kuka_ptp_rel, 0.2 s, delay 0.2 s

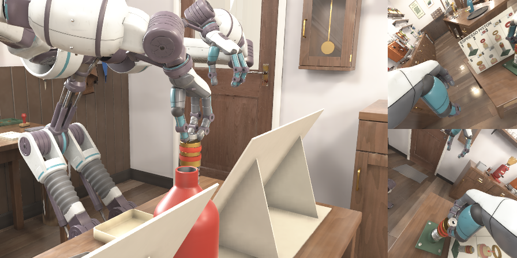R joints 146 60 -121 103 -49 55 123, 679 -250 211, -2 -1 -100, 11 99 -1, 20, tips 18 37 152, 34 77 154, 8 79 154. L joints 112 51 -63 139 64 -103 79, 566 127 308, 0 0 -100, -100 -1 0, 57, tips 21 -20 153, 30 -96 155, 6 -97 155. Torso joints 384. Base. Camera 1177 -997 408, -53 82 -20, 84 55 1

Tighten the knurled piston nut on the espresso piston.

R: PTP_REL {A1 0.10, A2 0.42, A3 0.04, A4 0.43, A5 -0.12, A6 -0.36, A7 0.31}
R: GRIP(5.4)
R: SET_thumb({thumb_x 1.1, thumb_y 0.8, thumb_z 0.2})
R: SET_middle({middle_x 0.2, middle_y -1.3, middle_z -0.5})
L: PTP_REL {A1 0.06, A2 0.00, A3 0.05, A4 0.15, A5 0.06, A6 -0.10, A7 0.12}
L: GRIP(57.0)
